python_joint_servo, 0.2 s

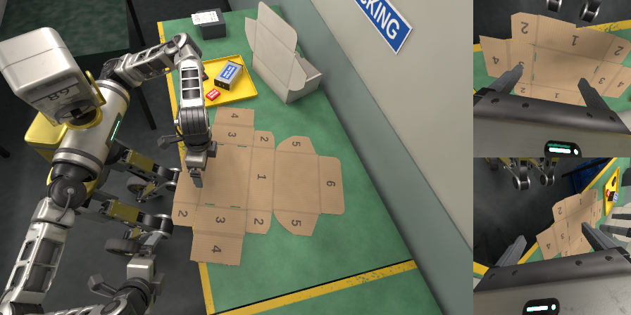R joints 45 88 -20 101 135 -102 24, 328 -344 144, -2 66 -75, -4 75 66, 110. L joints 120 -2 -92 72 -60 97 -105, 396 -79 160, 0 0 -100, 0 100 0, 110. Torso joints 221. Base. Camera 537 -459 881, -6 50 -86, 99 12 1
right.servo_j([0.787, 1.535, -0.342, 1.760, 2.363, -1.781, 0.417])
right.gripper.move(0.110)
left.servo_j([2.102, -0.033, -1.599, 1.254, -1.049, 1.689, -1.831])
left.gripper.move(0.110)
torso.move(0.221)
base.move(0.000, 0.000, 0.000)

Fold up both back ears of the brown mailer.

right.servo_j([1.069, 1.396, -0.602, 1.752, 2.397, -1.773, 0.463])
left.servo_j([2.106, -0.034, -1.601, 1.250, -1.045, 1.691, -1.834])
torso.move(0.219)
